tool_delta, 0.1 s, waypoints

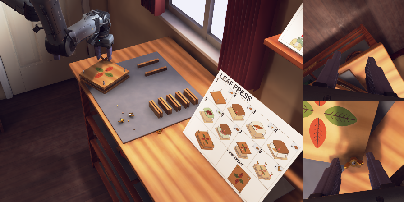R -228 952 1443, -1 100 0, -96 -1 30, 46. L -434 915 1409, 0 100 0, 28 0 96, 46. Base. Camera 1024, 0 65 76, 100 -1 0

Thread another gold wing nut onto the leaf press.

R501499488500500501495 L500500500 B500500500
